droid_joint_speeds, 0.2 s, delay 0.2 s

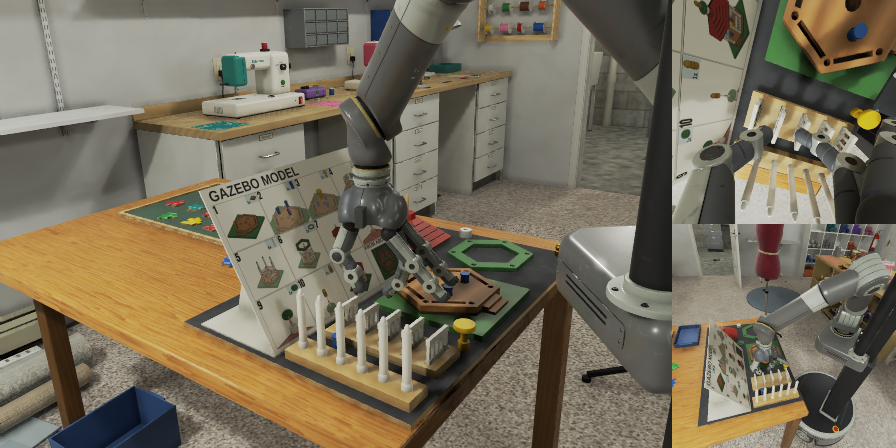R joints -101 41 -52 115 30 54 121, 308 414 112, 0 -1 -100, -38 -92 1, 29, tips 0 -27 176, 30 123 158, 0 25 178, -30 122 159. Torso joints 697. Base. Camera -574 468 527, 94 1 -33, -1 -100 -4

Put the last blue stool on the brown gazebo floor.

[0.17, 0.11, 0.44, -0.24, -0.17, -0.13, 0.23, 0.81, 0.000, 0.000, 0.000, 0.000, 0.000, 0.000, 0.000, 0.000, 0.000, 0.000, 0.000, 0.000, -0.004, 0.000, 0.000, 0.00]
